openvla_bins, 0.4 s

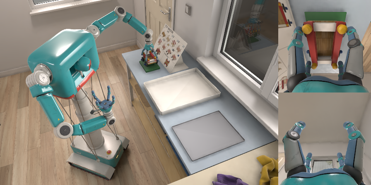R -208 13 1241, -7 -73 -68, 92 21 -32, 120, tips 0 -67 123, 66 0 124, 0 66 123, -67 0 123. L 93 -335 1953, 7 73 68, -42 64 -65, 126, tips 0 73 123, 73 0 124, 0 -72 123, -72 0 123. Base. Camera 1203, -6 -73 -68

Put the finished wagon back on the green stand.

128 128 128 128 128 128 243 128 128 128 128 128 128 128 128 128 128 128 128 124 91 94 128 128 128 255 128 128 128 128 128 128 128 128 128 128 128 128 128 128 128
